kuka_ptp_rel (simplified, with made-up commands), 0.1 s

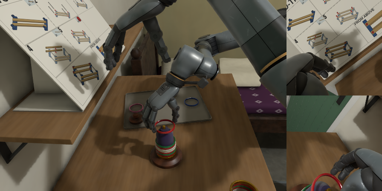R joints 69 23 -63 104 44 -80 57, 530 154 153, 0 0 -100, 84 54 0, 66, tips 16 4 124, 27 85 124, 6 87 125, -16 80 121. L joints 73 77 -27 110 82 -101 46, 557 265 432, 0 0 -100, -100 0 0, 96, tips 17 13 122, 29 -106 123, 6 -107 125, -18 -107 121. Torso joints 591. Camera 452 714 617, 20 -83 -53, -98 -16 -11

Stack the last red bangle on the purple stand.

R: PTP_REL {A1 -0.97, A2 -0.23, A3 -0.92, A4 -0.24, A5 -1.25, A6 0.84, A7 0.28}
R: GRIP(62.3)
